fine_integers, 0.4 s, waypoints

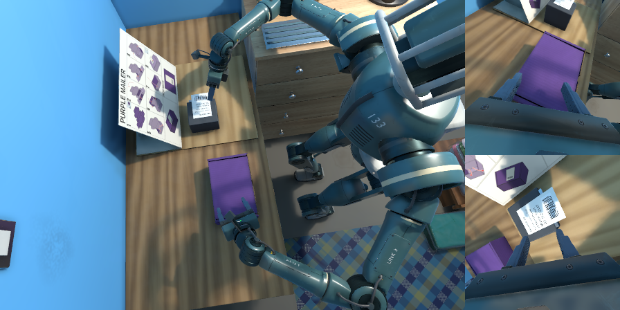R 537 -280 932, 30 20 -93, -24 -93 -28, 54. L 524 167 902, 20 -74 -64, -97 -25 -1, 80. Base. Camera 497 329 1822, 0 -35 -94, -99 14 -5
53718,-28019,93151,-28378,4126,-3939,5359,52366,16719,90165,19458,-15042,9137,8008,0,0,0

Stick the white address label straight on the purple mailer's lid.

57588,-33233,92898,-26634,1137,-3454,5359,52373,16713,90168,19459,-15044,9135,8008,2,1,-1
